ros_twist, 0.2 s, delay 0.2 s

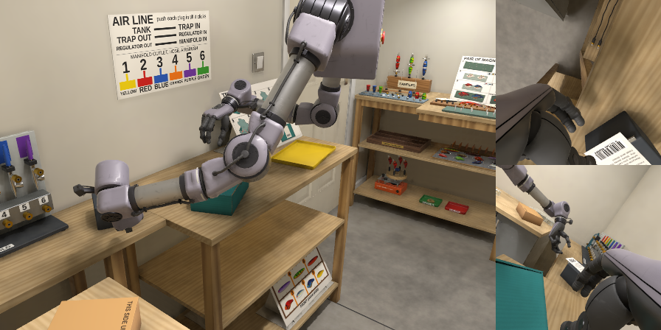R 425 -74 172, 9 37 -92, 41 83 38, 43, tips 15 18 125, 23 76 126, 5 76 125, -11 40 66, -27 37 59. L 537 336 97, 53 -79 -30, 29 -17 94, 42, tips 15 -19 124, 23 -75 125, 5 -75 125, -11 -40 67, -27 -38 60. Base. Camera -92 1187 638, 28 -88 -38, -96 -30 0

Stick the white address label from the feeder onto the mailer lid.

right_twist: {linear: {x: 0.000, y: 0.000, z: 0.000}, angular: {x: 0.00, y: 0.00, z: 0.00}}
right_gripper: {position: 0.044}
right_thumb: {thumb_x: 0.000, thumb_y: 0.000, thumb_z: 0.000}
right_index: {index_x: 0.000, index_y: 0.000, index_z: 0.000}
right_middle: {middle_x: 0.000, middle_y: 0.000, middle_z: 0.000}
right_ring: {ring_x: 0.000, ring_y: 0.000, ring_z: 0.000}
right_little: {little_x: 0.000, little_y: 0.000, little_z: 0.000}
left_twist: {linear: {x: 0.003, y: 0.004, z: -0.002}, angular: {x: 0.01, y: -0.02, z: -0.03}}
left_gripper: {position: 0.042}
left_thumb: {thumb_x: 0.000, thumb_y: 0.000, thumb_z: 0.000}
left_index: {index_x: 0.000, index_y: 0.000, index_z: 0.000}
left_middle: {middle_x: 0.000, middle_y: 0.000, middle_z: 0.000}
left_ring: {ring_x: 0.000, ring_y: 0.000, ring_z: 0.000}
left_little: {little_x: 0.000, little_y: 0.000, little_z: 0.000}
cmd_vel: {linear: {x: 0.000, y: 0.000}, angular: {z: 0.00}}
